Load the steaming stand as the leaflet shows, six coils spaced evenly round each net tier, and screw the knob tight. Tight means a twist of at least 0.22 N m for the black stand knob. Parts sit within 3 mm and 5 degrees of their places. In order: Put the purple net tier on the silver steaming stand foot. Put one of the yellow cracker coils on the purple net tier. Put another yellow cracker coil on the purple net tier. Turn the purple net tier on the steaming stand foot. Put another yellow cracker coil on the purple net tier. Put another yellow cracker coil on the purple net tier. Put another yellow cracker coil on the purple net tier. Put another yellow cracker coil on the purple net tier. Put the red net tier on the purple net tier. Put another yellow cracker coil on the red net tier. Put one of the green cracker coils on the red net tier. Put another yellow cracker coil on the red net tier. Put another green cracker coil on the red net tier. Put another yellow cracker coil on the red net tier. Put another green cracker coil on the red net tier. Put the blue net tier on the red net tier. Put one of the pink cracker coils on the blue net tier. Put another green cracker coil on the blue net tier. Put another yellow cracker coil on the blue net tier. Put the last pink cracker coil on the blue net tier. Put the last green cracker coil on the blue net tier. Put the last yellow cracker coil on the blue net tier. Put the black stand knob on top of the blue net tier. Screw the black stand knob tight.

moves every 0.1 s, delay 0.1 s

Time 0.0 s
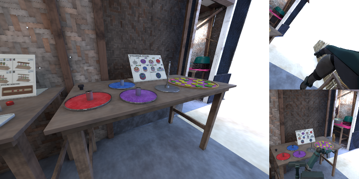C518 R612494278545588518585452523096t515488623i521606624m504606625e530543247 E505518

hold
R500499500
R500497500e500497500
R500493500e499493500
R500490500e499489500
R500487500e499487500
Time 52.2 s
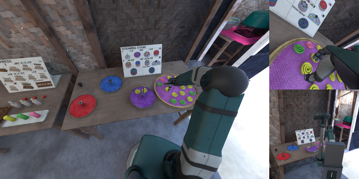C553 R581663383500600500523500597061t515509624i521585625m505585625e564548294 E524553

hold
R500502500t500498500i500502500m500502500
R501508500
R502515499
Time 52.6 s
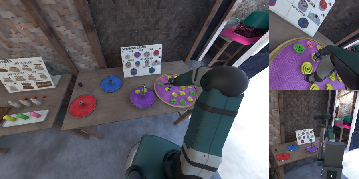C553 R581664383500600500523500597063t515508624i521586625m505586625e564548294 E524553

R501517499
R500514499
R500508500
hold
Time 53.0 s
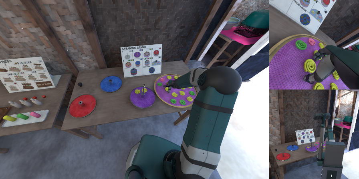C553 R582670383500600500523500597064t515507624i521587625m505586625e565551298 E524553

hold
R500500500t500506500i500495500m499495500
R500499500
Rt500506500i500495500m500495500
Rt500505500i500495500m500495500
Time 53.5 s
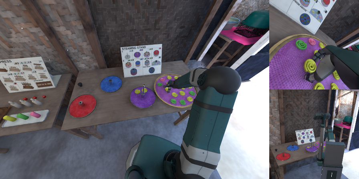C553 R582670383500600500523500597055t515512624i521582625m504582625e565551298 E524553

Rt500504500i500495500m500495500
Rt500499500i501500500m500495500
Ri500501500m500498500
Rt500504500i500498500
Rt501510499i500494499m500499499
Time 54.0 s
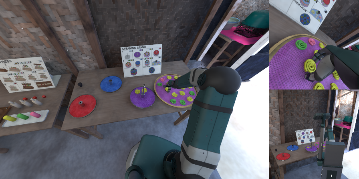C553 R582670383500600500523500597050t515513624i521580625m504577626e565551298 E524553

Rt501513499i500493499m500498499
R500499500t501511499m500497499
R500493500t500511499i500493500m500496499
R499484499
R495474497500499500500
R488469493500498500500
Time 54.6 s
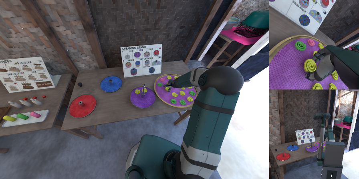C553 R582667383500600500523500597048t515515624i522579625m504577625e565549296 E524553

R474474486500495500500
R462484478500493500500
R455492473500492500500
R454498471499491500500
